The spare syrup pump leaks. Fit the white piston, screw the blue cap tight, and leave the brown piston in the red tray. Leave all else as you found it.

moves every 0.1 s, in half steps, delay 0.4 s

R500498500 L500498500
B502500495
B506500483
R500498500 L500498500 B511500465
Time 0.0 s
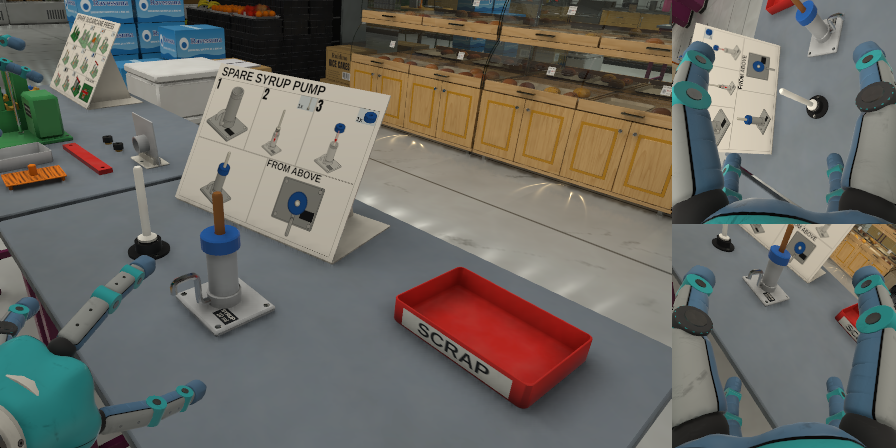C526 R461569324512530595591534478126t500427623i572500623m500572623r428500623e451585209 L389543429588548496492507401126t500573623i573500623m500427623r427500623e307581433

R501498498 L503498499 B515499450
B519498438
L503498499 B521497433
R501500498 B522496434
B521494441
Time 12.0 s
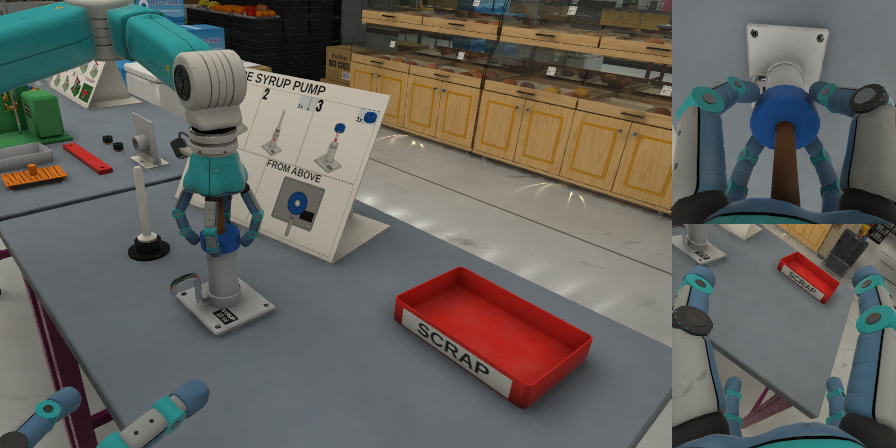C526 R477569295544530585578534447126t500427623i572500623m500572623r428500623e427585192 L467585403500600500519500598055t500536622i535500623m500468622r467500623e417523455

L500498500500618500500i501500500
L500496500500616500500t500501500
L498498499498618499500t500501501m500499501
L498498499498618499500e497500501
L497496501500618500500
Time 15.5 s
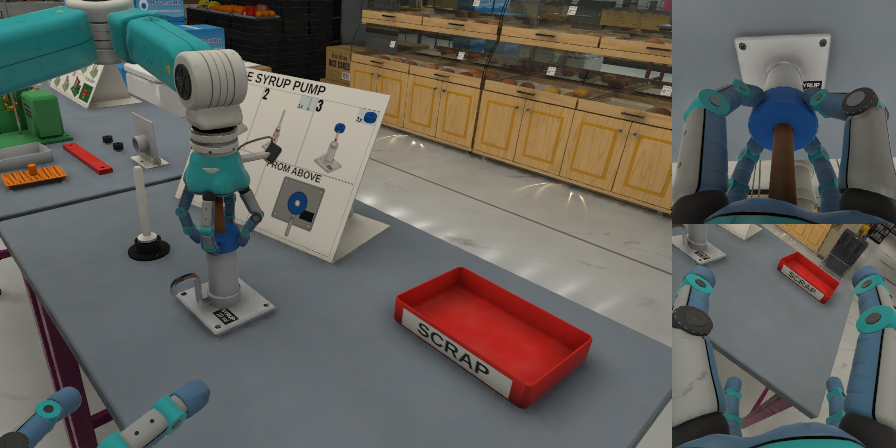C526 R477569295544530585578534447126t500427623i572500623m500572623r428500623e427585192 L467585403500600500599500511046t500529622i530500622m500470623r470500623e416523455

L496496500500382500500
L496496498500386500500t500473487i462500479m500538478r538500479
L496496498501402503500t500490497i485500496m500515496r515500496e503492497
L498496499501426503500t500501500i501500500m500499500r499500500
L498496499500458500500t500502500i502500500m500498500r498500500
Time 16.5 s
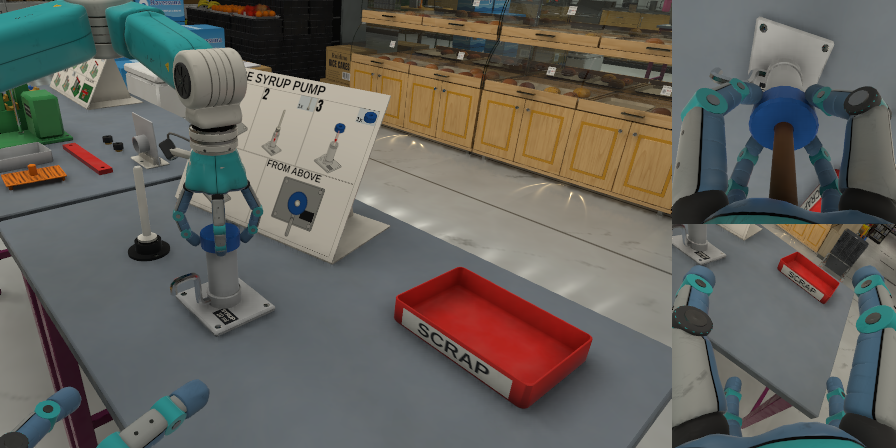C526 R477569295544530585578534447126t500427623i572500623m500572623r428500623e427585192 L467585403500600500478500598052t500532623i533500623m500467623r467500623e416522455

L498496499500504500500
L498496499500530500500
L500498500500560500500
L499498502500588500500t500501500
L497498501498608499500
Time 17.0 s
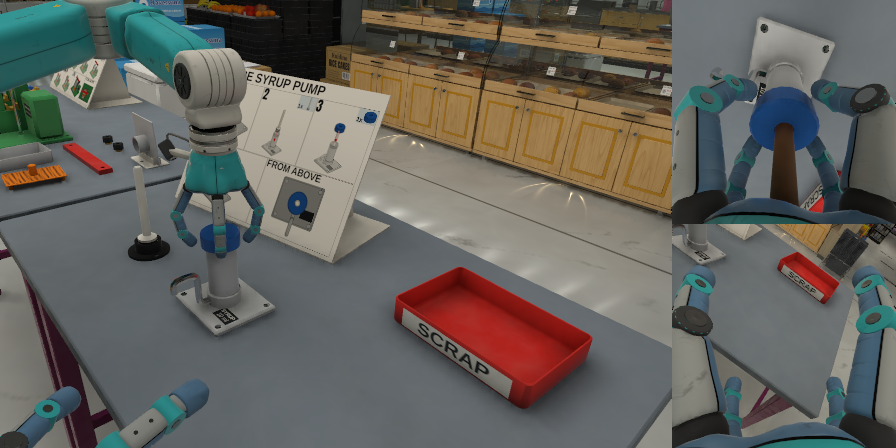C526 R477569295544530585578534447126t500427623i572500623m500572623r428500623e427585192 L467585403500600500479500598061t500537623i537500623m500462623r462500623e416522455

L498498499498616499500
L498498499500616500500e500496500
L500496500500616500500
L500496500500618500500
L497498501498618499500
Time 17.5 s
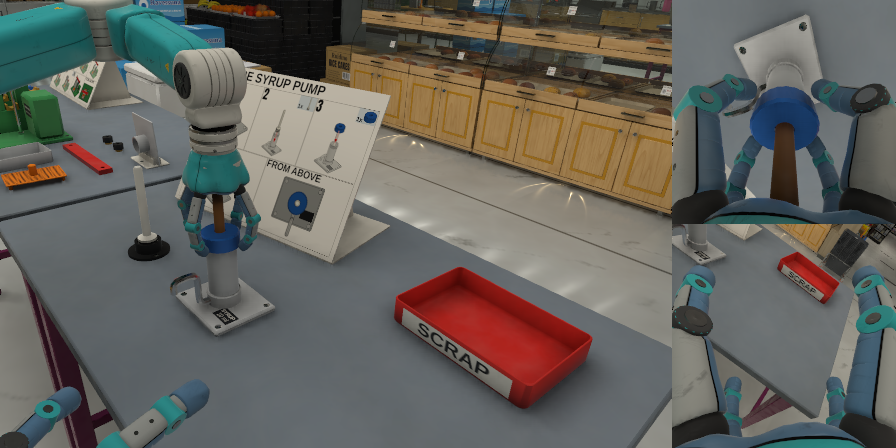C526 R477569295544530585578534447126t500427623i572500623m500572623r428500623e427585192 L467585403500600500559500581062t500538623i538500623m500462623r462500623e416523455

L497498501498616499500
L498498499498618499500
L498498499500618500500
L500498500500618500500e503500499
L500496500498618499500
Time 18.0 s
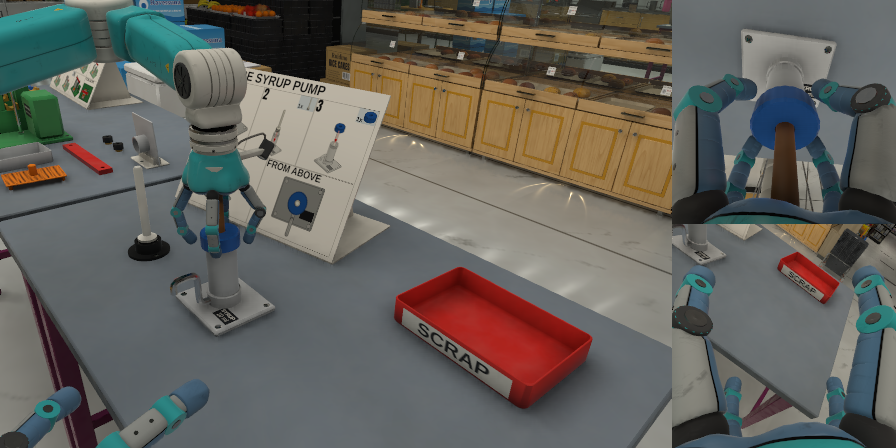C526 R477569295544530585578534447126t500427623i572500623m500572623r428500623e427585192 L467585404500600500599500484062t500538623i538500623m500462623r462500623e416524455

L498496499498618499500
L498498499500618500500
L498498499500618500500e500498500
L500498500498618499500
L498498499498616499500
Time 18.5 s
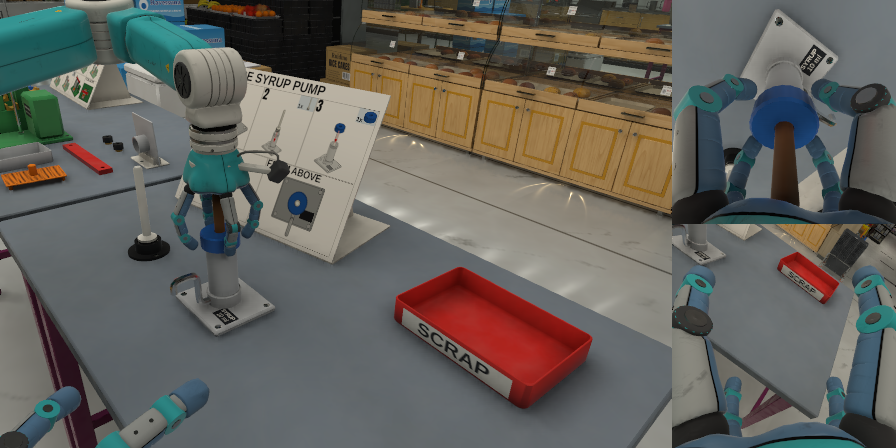C526 R477569295544530585578534447126t500427623i572500623m500572623r428500623e427585191 L467585404500600500530500405062t500538623i538500623m500462623r462500623e416525455

L498498499500614500500t500496500i496500500m500504500r504500500
L498498499500598500500i495500500m500505500r505500500
L500496500500576500500t500496500i495500500m500505500r505500500
L499496502500544500500t500496500i495500500m500505500r505500500
L498498499500510500500t500496500i495500500m500505500r505500500
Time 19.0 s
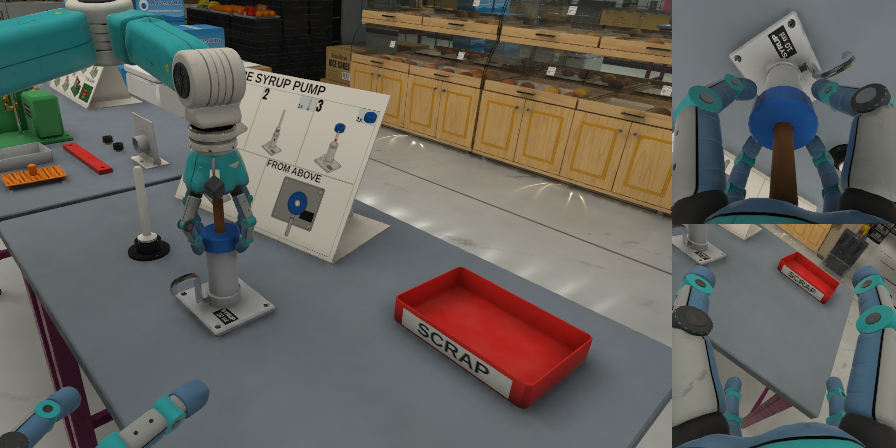C526 R477569295544530585578534447126t500427623i572500623m500572623r428500623e427585192 L466585403500600500428500430061t500537623i537500623m500463623r463500623e416525455

L498498499500472500500t500496501i499500500m500503500r505500500
L498498499500440500500t500494499i489500497m500511497r510500497e501492498
L498498499500412500500t500480492i470500486m500530486r530500486
L498498499500392500500t500469482i456500471m500544471r543500471
L498498499500384500500t500466480i454500467m500547466r546500466
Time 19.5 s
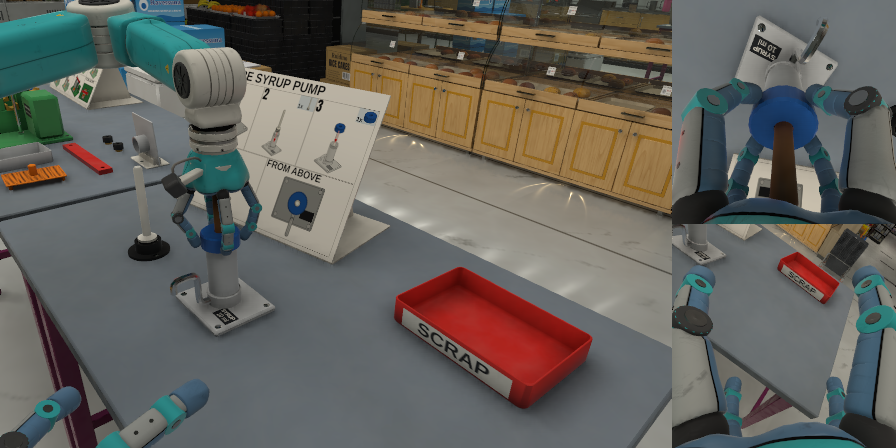C526 R477569295544530585578534447126t500427623i572500623m500572623r428500623e427585192 L467585403500600500412500452051t500532623i532500624m500468624r468500624e416526455

L498496499502382501500t500467480
L497496501502382501500m500546467
L497496501500382500500e498492499
L497496501500382500500
L497496501502382501500
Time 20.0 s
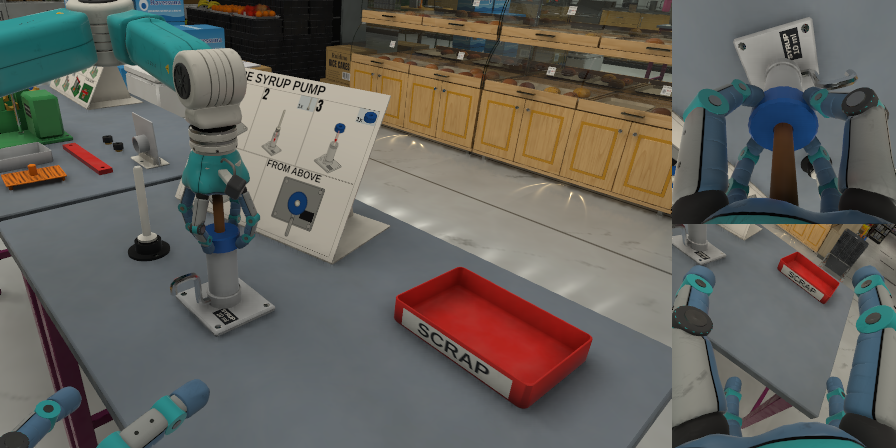C526 R477569295544530585578534447126t500427623i572500623m500572623r428500623e427585192 L467585403500600500491500400046t500529622i530500622m500470623r471500622e417525455

L497496501502382501500
L497496501502382501500
L497496501502382501500e501492498
L497496501502382501500
L497496501502382501500
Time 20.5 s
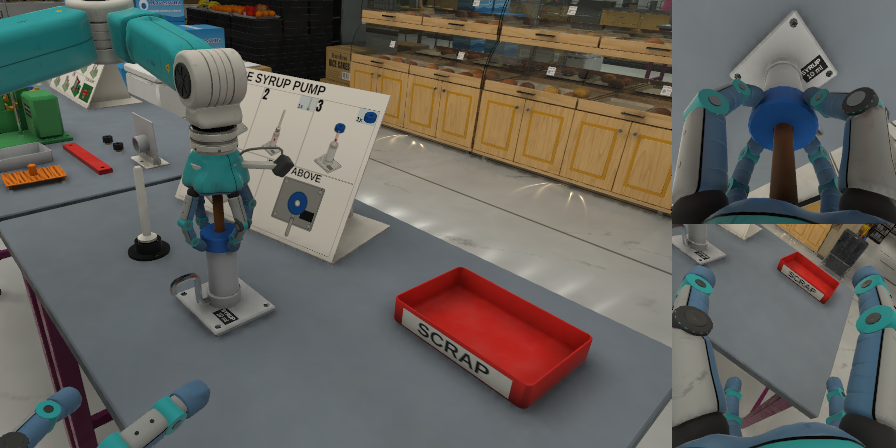C526 R477569295544530585578534447126t500427623i572500623m500572623r428500623e427585192 L467585403500600500585500448046t500529622i530500622m500470623r471500622e416524455

L497496501500382500500
L496496500500382500500
L496496500502384501500
L496496500502382501500e501492498
L496496498502386501500t500474487i463499479m500538478r537499478
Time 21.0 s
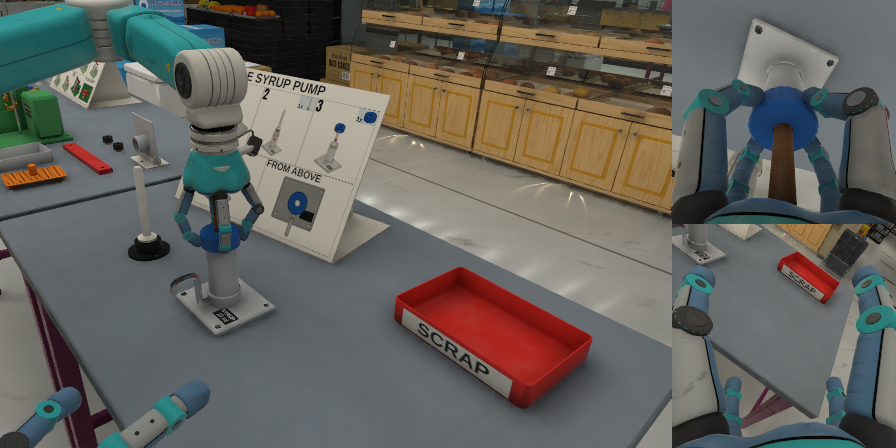C526 R477569295544530585578534447126t500427623i572500623m500572623r428500623e427585192 L467585403500600500585500553046t500529622i530500622m500470623r471500622e416523455

L498496499500402500500t500491497i485500496m500515496r515500496
L498496499500424500500t500501500i501500500m500499500r499500500
L498496499500458500500t500502500i502500500m500498500r498500500
L498498499499490502500t500503500i502500500m500497500r498500500
L498498499500526500500t500503500i503500500m500497500r497500500
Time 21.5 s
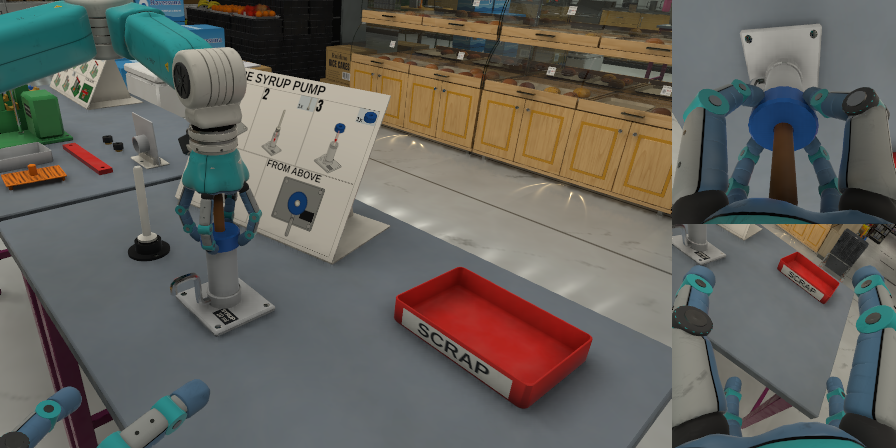C526 R477569295544530585578534447126t500427623i572500623m500572623r428500623e427585192 L467585403500600500497500600047t500530622i530500623m500470623r470500623e416522455

L498498499500556500500t500505500i505500500m500495500r495500500
L498496499500582500500i504500500m500496500r495500500
L499496502500600500500r497500500e500500500
L497498501500608500500
L498498499498610499500t500500501i501500500
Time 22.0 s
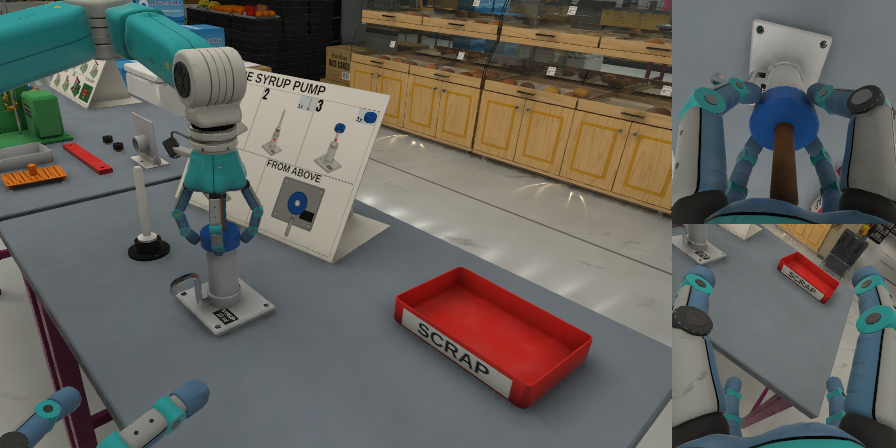C526 R477569295544530585578534447126t500427623i572500623m500572623r428500623e427585192 L467585403500600500499500600057t500535623i535500623m500465623r465500623e416523455

L498498499498610499500
L500496500500608500500e500496500
L500498500500610500500
L500498500498610499500
L497498501498610499500
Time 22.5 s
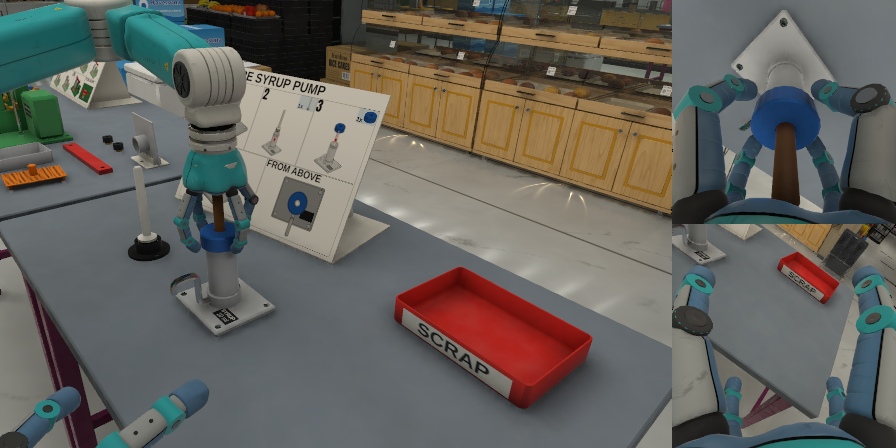C526 R477569295544530585578534447126t500427623i572500623m500572623r428500623e427585192 L467585403500600500583500556061t500538623i537500623m500463623r463500623e416524455

L498496499500610500500
L498498499500610500500
L500498500498610499500e501496498
L499496502498610499500
L498496499500608500500
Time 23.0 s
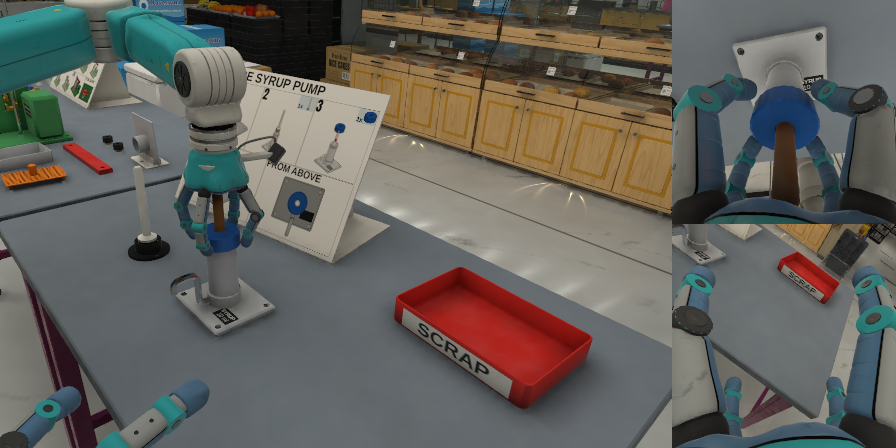C526 R477569295544530585578534447126t500427623i572500623m500572623r428500623e427585192 L466585403500600500590500456061t500537623i538500623m500463623r463500623e416524455

L498498499500610500500
L498498499498610499500
L498498499498610499500
L497498501500610500500
L500498500500610500500e500496500
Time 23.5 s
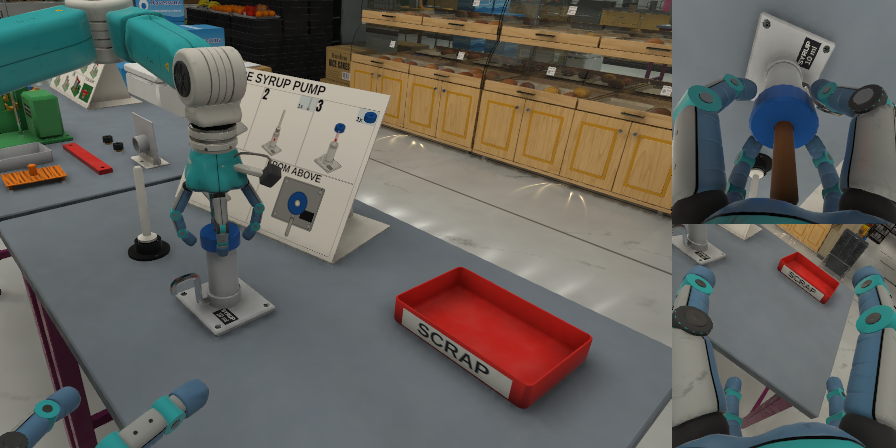C526 R477569295544530585578534447126t500427623i572500623m500572623r428500623e427585192 L467585403500600500508500400061t500537623i538500623m500462623r463500623e416524455

L500498500498610499500
L500496500500610500500
L498496499500608500500t500495500i496500500m500504500r504500500
L498498499500592500500i495500500m500505500r505500500
L498498499500572500500t500494500i495500500m500505500r505500500
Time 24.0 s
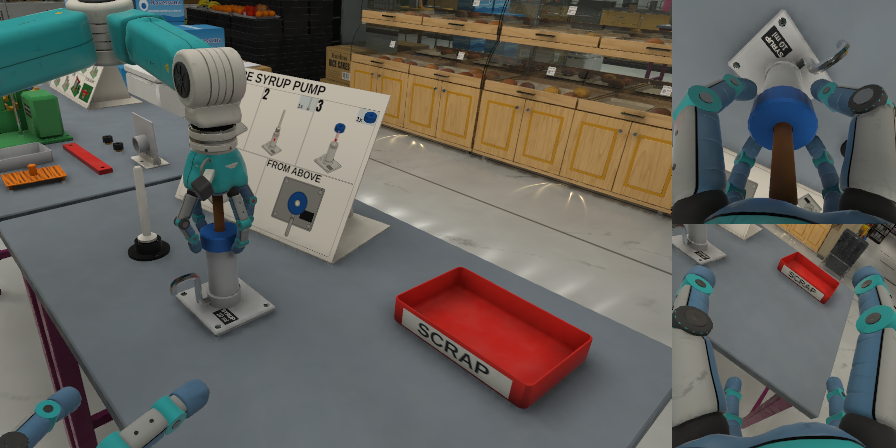C526 R477569295544530585578534447126t500427623i572500623m500572623r428500623e427585192 L467585403500600500419500442061t500537623i538500623m500462623r463500623e416525455

L498498499500540500500t500494500i495500500m500505500r505500500
Lt500494500i495500500m500505500r505500500
Lt500499500i500500501m500500499r502500500
Lt500485494i481500493m500520493r519500493
L500498500500496500500t500472486i463500480m500538480r537500480
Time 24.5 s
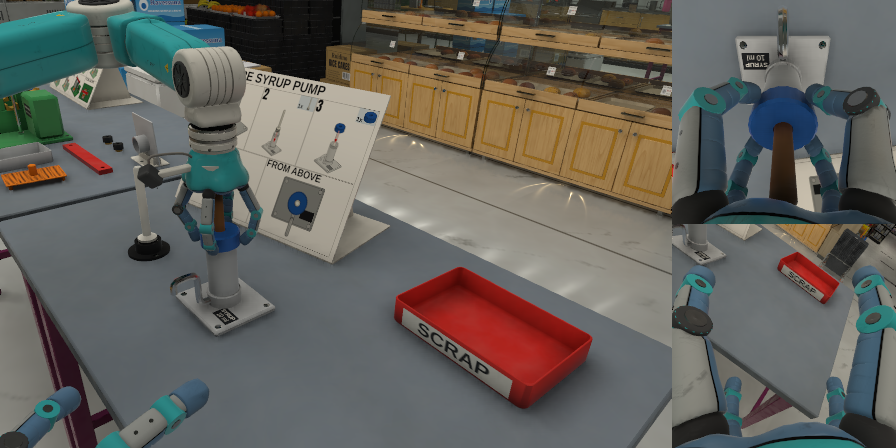C526 R477569295544530585578534447126t500427623i572500623m500572623r428500623e427585192 L467585403500600500401500512051t500531624i533500623m500467623r468500623e416526455

L500498500500474500500t500464477i454500466m500547467r546500467
L500496500500446500500i455500468
L500496500500418500500
L500496500500400500500t500466479m500546468e497492501
L500496500500392500500r544500468
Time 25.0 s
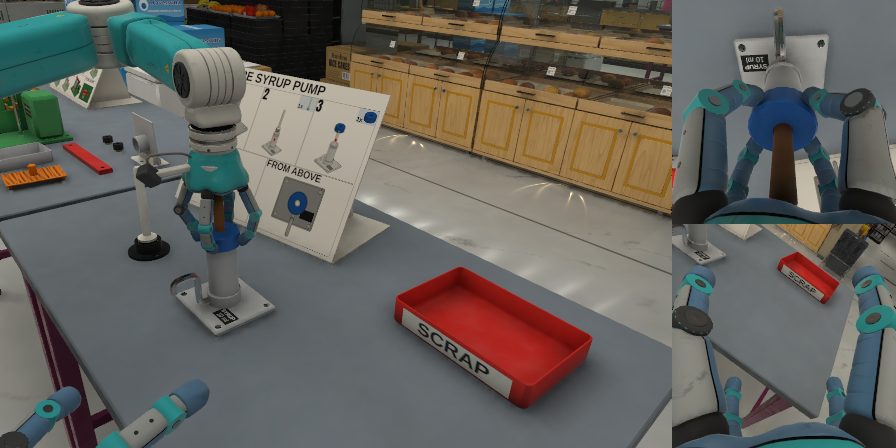C526 R477569295544530585578534447126t500427623i572500623m500572623r428500623e427585192 L466585403500600500400500504046t500529623i530500622m500469622r470500622e416526455

L499496502502390501500
L499496502502390501500
L499496502503390499500
L499496502501390498500
L499496502500390500500e498490499
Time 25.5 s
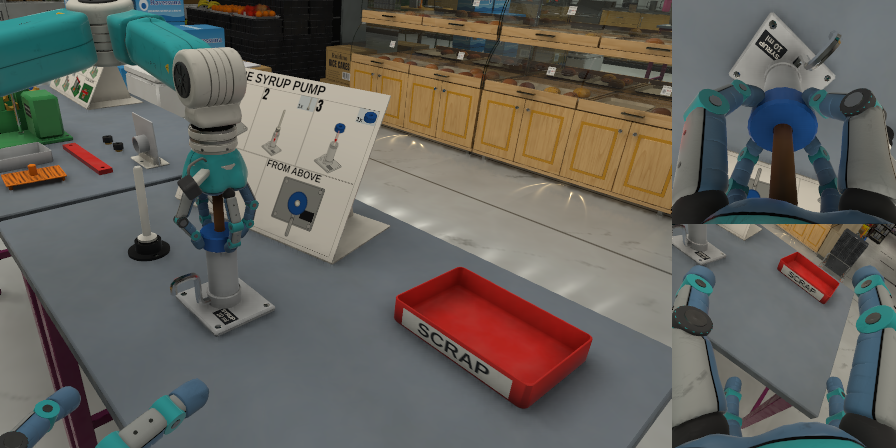C526 R477569295544530585578534447126t500427623i572500623m500572623r428500623e427585192 L467585403500600500435500424046t500528623i530500622m500469622r471500622e416525455

L498496504500392500500
L497496503502390501500
L497496503502390501500
L497496503502392501500
L497496503502392501500
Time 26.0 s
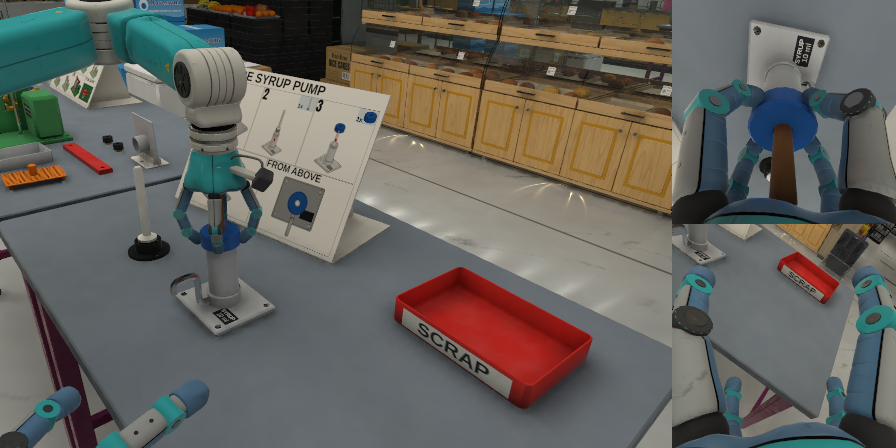C526 R477569295544530585578534447126t500427623i572500623m500572623r428500623e427585192 L467585403500600500531499405046t500528623i530500622m500469622r470500622e416524455

L495496502502392501500
L496496500502390501500e501490498
L496496500500390500500
L496496500500392500500
L496494500501392503500
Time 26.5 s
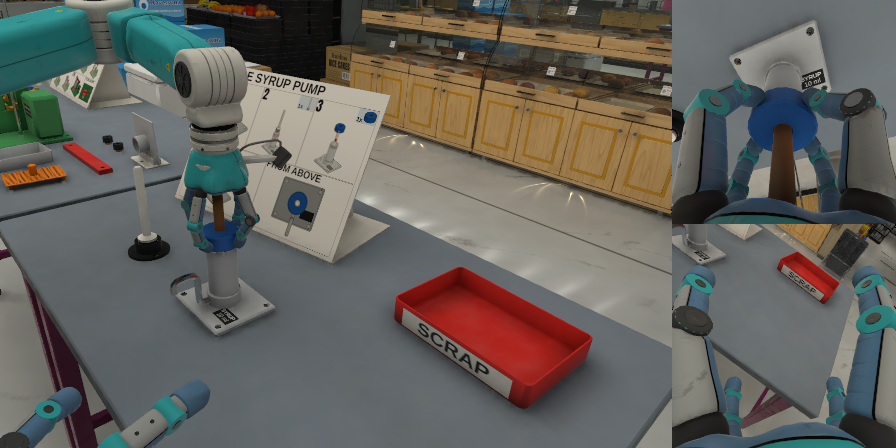C526 R477569295544530585578534447126t500427623i572500623m500572623r428500623e427585192 L467585403500600500597500478046t500528623i530500622m500469622r470500622e416524455

L496494500501392503500
L496494498502392501500
L496492498500390500500
L496492498500394500500e498490499
L496492498500410500500
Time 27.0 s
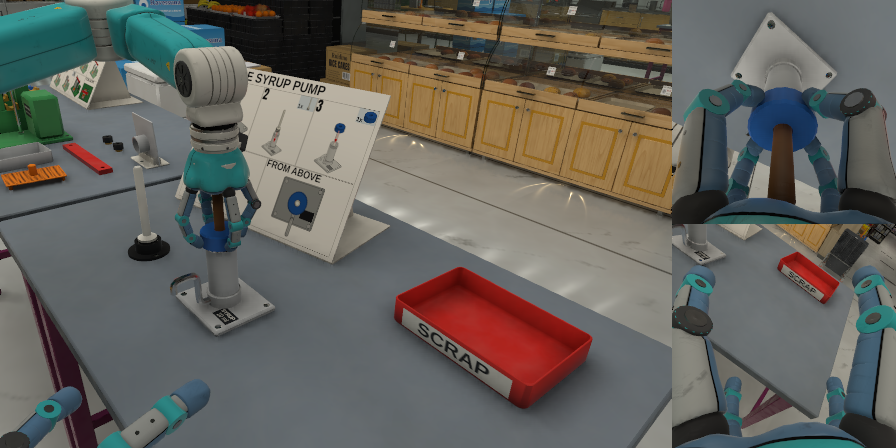C526 R477569295544530585578534447126t500427623i572500623m500572623r428500623e427585192 L467584404500600500570500572046t500528623i530500622m500469622r470500622e416523455

L496492498500430500500
L498496499500460500500
hold
hold
hold
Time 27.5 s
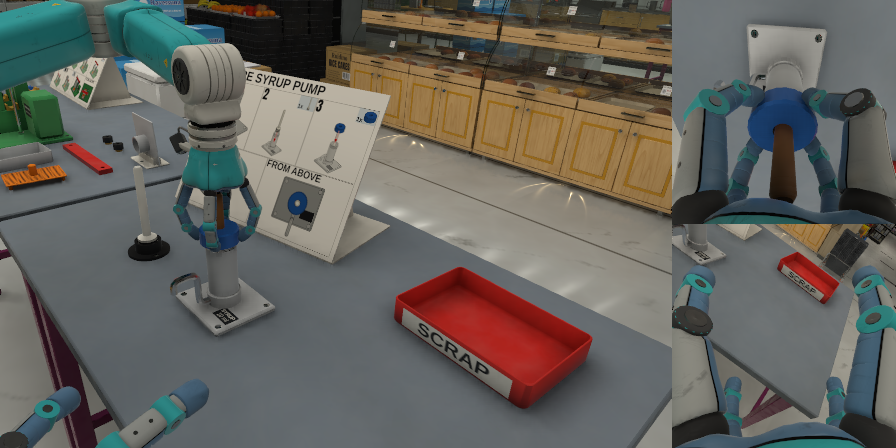C526 R477569295544530585578534447126t500427623i572500623m500572623r428500623e427585192 L467584403501600500489500599046t500528623i530500622m500469622r470500622e416522455

L500488500
L500474500
L498454499
L498438499
L500426500
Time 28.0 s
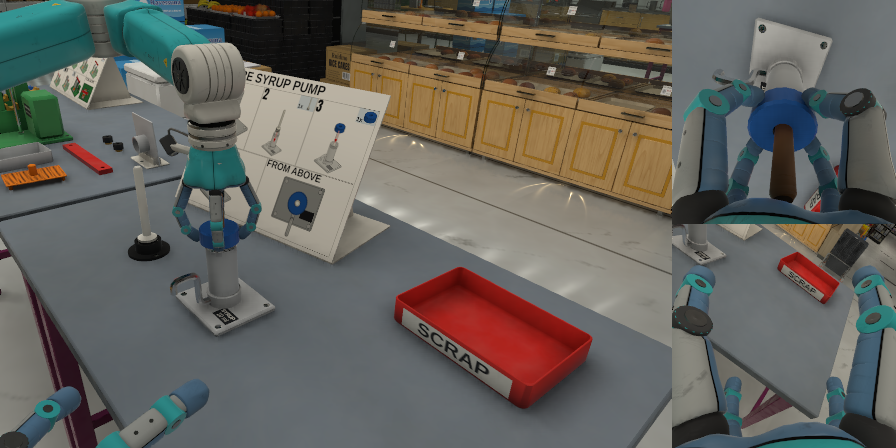C526 R477569295544530585578534447126t500427623i572500623m500572623r428500623e427585192 L467583403500600500483500599046t500528623i530500622m500469622r470500622e416521455

L504422500
L522434500
L540452502499502502500
L566478501499504502500
L588502502500506500500e561508467
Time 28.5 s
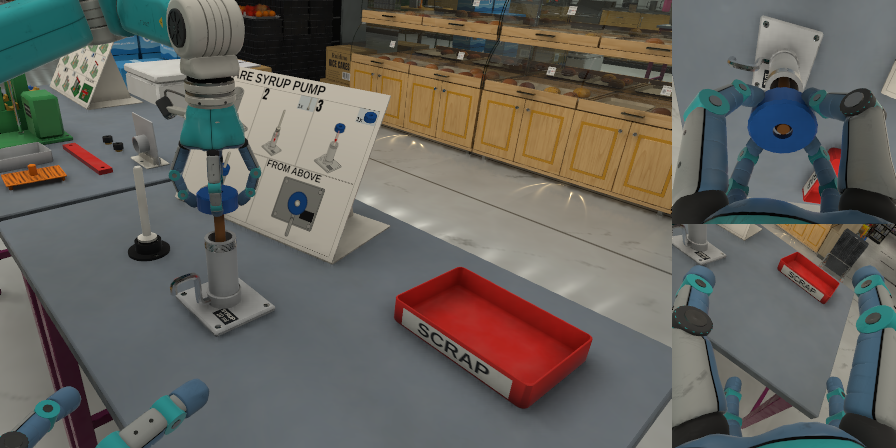C526 R477569295544530585578534447126t500427623i572500623m500572623r428500623e427585192 L467566403501600500483500599046t500528623i530500622m500469622r470500622e415516454

L592526501500508500500
L586544501501508498500
L571566501501506498500
L558584502501506498500
L543594500501506498500
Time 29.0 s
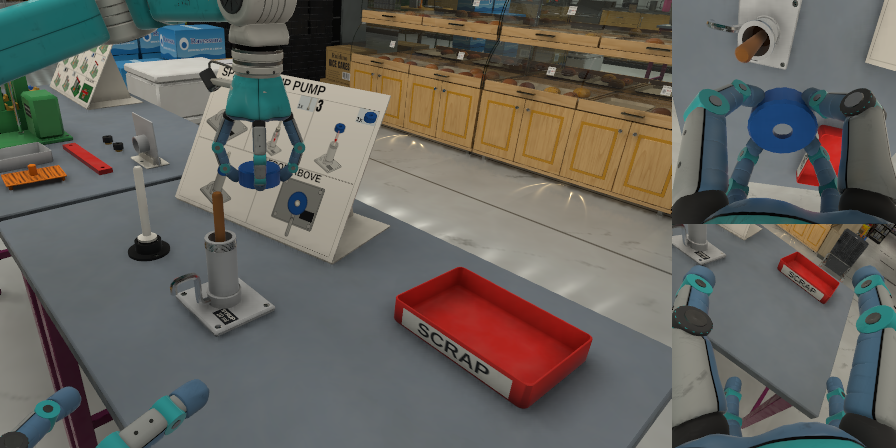C526 R477569295544530584578534447126t500427623i572500623m500572623r428500623e427585192 L486563404499600499487501599046t500528623i530500622m500469622r470500622e428517446

L532600500501506498500
L521602502501506498500
L511602500
L504590500501504498500
L500574500
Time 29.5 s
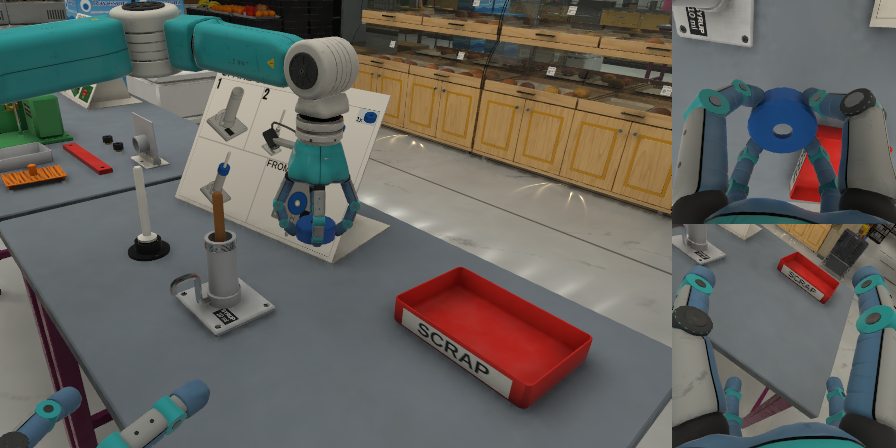C526 R477569295544530585578534447126t500427623i572500623m500572623r428500623e427585192 L502586404499600500493500600046t500528623i530500622m500469622r470500622e439529440

L497548501500502500500
L497528501i455499468r544499468
L498514499i455499468r544499468
L498506499t500473486i463499479m500538479r537499479
Lt500490497i486499496m500515496r514499496
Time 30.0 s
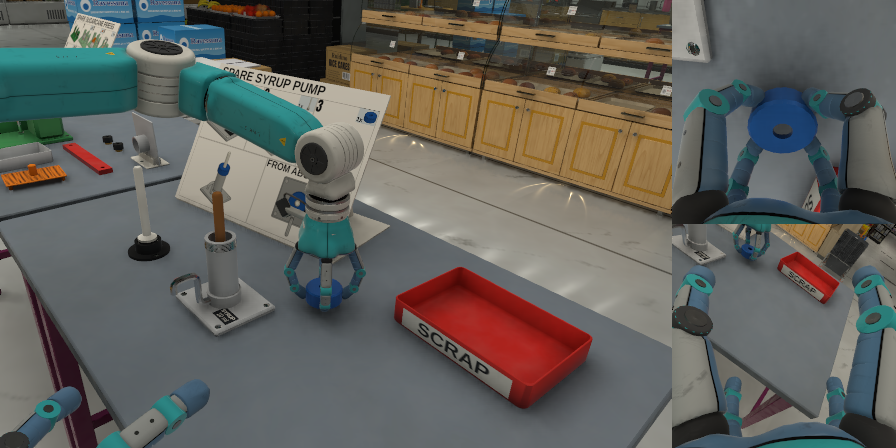C526 R477569295544530585578534447126t500427623i572500623m500572623r428500623e427585192 L503609404500600500497500600046t500528623i530500622m500469622r470500622e441540437

Lt500501500i501500500m500499500r499500500
Lt500502500i502500500m500498500r498500500
Lt500503500i502500500m500497500r497500500
Lt500503500i503500500m500497500r497500500
Lt500507500i506500500m500494500r494500500
Lt500507500i506500500m500493501r493500501
Lt500507500i506500500m500493501r493500501
